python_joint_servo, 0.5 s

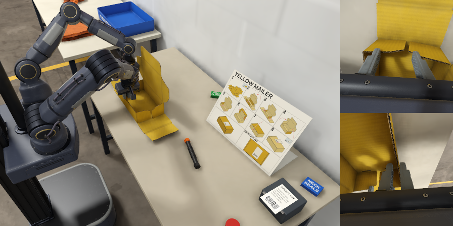R joints 3 47 25 101 -23 36 -55, 459 3 102, 0 42 -91, -100 3 1, 12. L joints 2 53 17 80 -34 66 -58, 519 132 83, -15 0 -99, 99 2 -15, 58. Torso joints 505. Base. Camera 132 -1071 972, 36 65 -67, 88 -48 0
right.servo_j([0.044, 0.819, 0.440, 1.759, -0.400, 0.628, -0.952])
right.gripper.move(0.012)
left.servo_j([0.028, 0.920, 0.293, 1.400, -0.601, 1.153, -1.014])
left.gripper.move(0.058)
torso.move(0.505)
base.move(0.000, 0.000, 0.000)

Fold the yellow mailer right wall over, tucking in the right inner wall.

right.servo_j([0.161, 0.707, 0.395, 1.725, -0.278, 0.751, -0.839])
left.servo_j([0.036, 0.949, 0.291, 1.384, -0.597, 1.159, -1.027])
left.gripper.move(0.060)
torso.move(0.504)
